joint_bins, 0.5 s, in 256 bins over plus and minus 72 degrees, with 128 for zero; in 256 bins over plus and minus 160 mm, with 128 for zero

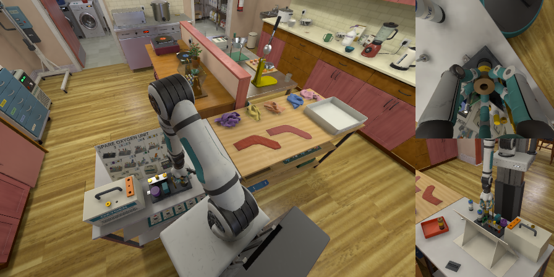R joints 0 44 127 -1 9 -68, 435 -2 127, 0 0 -100, 35 94 0, 37, tips 0 -26 147, 24 -8 147, 15 21 147, -16 22 147, -27 -9 147. Torso joints 896. Base. Camera 3 139 1018, 50 -40 -77, -62 -79 0

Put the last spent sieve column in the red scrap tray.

128 126 129 128 129 128 31 128 142 122 115 133 120 118 114 119 138 114 119 146 134 120 128 128 128 128
